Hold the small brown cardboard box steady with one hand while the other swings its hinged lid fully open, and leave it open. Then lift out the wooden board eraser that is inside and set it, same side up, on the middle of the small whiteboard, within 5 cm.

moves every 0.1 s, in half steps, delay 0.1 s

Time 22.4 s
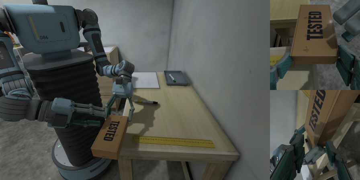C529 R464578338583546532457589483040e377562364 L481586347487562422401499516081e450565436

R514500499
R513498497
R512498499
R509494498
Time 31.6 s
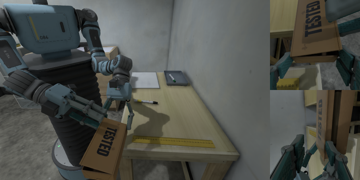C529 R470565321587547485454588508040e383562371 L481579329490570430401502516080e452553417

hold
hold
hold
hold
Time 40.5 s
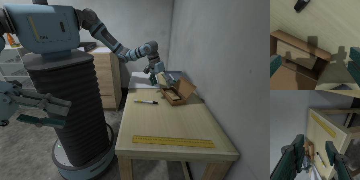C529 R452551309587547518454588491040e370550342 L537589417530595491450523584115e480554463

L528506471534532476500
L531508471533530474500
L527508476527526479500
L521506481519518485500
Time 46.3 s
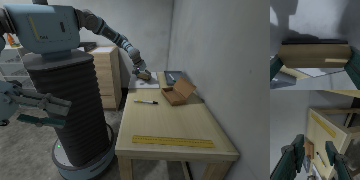C529 R452551309587547518454588491040e370550342 L515598480531585543420499560106e472537509

hold
hold
hold
hold
L496490495
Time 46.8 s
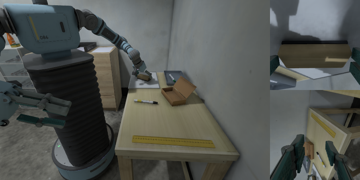C529 R452551309587547518454588491040e370550342 L515600480531585543420499560120e471539508

L491478489
L488466484
L485462481
L485462481
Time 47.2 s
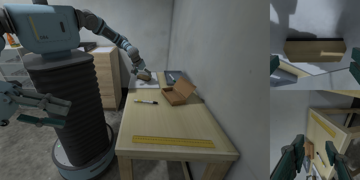C529 R452551309587547518454588491040e370550342 L513594477532585542420500560120e473538508

L488468484500498500500
L494482492
hold
hold
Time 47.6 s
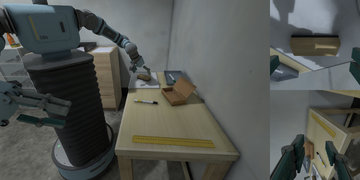C529 R452551309587547518454588491040e370550342 L511589475531585543420500560120e475537507

L507484499
L519468498
L530452497
L535446496
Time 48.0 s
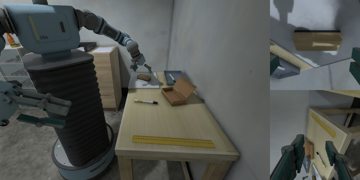C529 R452551309587547518454588491040e370550342 L514585474531585543420500560120e478533507

L532450498
L524462499
L513478500
hold
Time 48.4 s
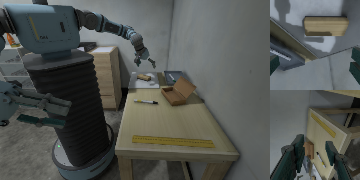C529 R452551309587547518454588491040e370550342 L520575474531585543420500559120e485521507

L500500500
hold
hold
hold
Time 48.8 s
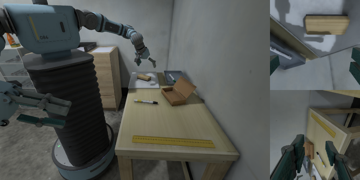C529 R452551309587547518454588491040e370550342 L520575474531585543420500560120e485520507

hold
hold
hold
hold
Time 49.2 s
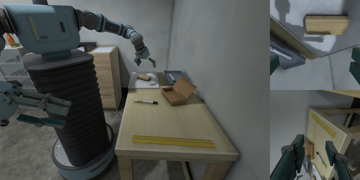C529 R452551309587547518454588491040e370550342 L520575474531585543420500560120e485520507

hold
hold
hold
hold
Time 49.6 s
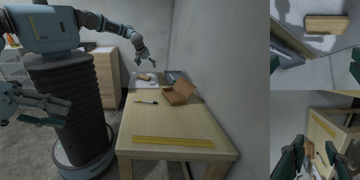C529 R452551309587547518454588491040e370550342 L520575474531585543420500560120e485520507

done
